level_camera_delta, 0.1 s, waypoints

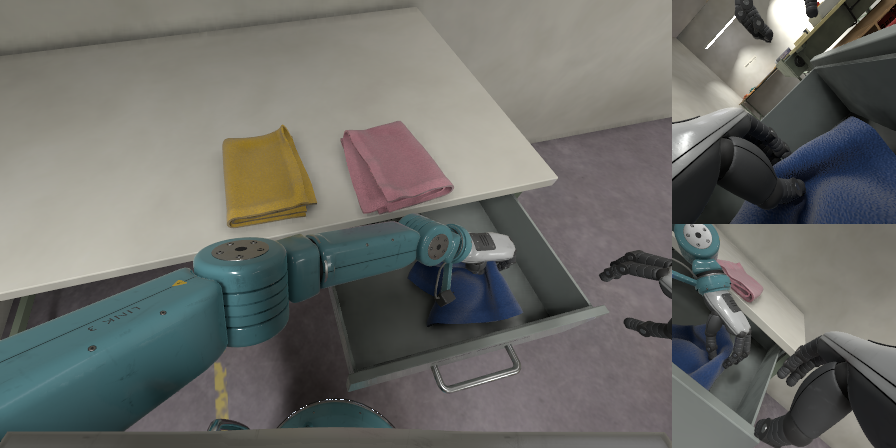R 417 439 154, -7 95 30, -22 -31 93, 54, tips 15 12 124, 21 81 126, 4 81 125. L 301 563 262, 36 93 8, -91 36 -19, 19, tips 15 -30 125, 21 -64 126, 4 -64 125. Base. Head 0 57. Camera 1273, 0 84 54, 100 0 0

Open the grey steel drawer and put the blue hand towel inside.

R500500501502500500499t500500500i500500500m499499500 L500500500500500500510t498505500i500497500m500497500 B500500500 E500498
